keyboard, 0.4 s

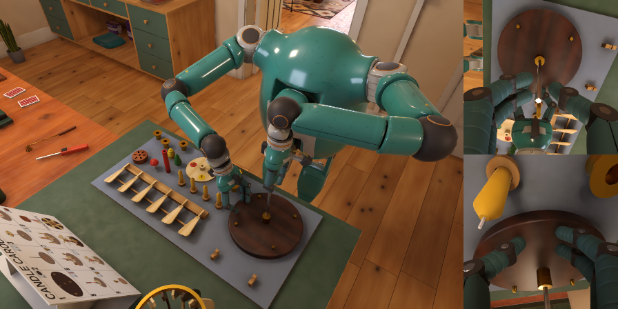R 30 801 601, 34 93 -14, 58 -8 81, 34, tips 0 -26 146, 12 25 147, -12 25 147. L 116 631 541, 0 100 0, -46 0 -89, 18, tips 0 18 145, 12 -17 147, -12 -17 147. Base. Camera 850, 0 69 72, 100 0 0

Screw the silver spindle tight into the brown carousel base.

R> z2 L> d2 w5 q48 x13 thumb 0 -6 1 index 0 8 0 middle 0 8 0
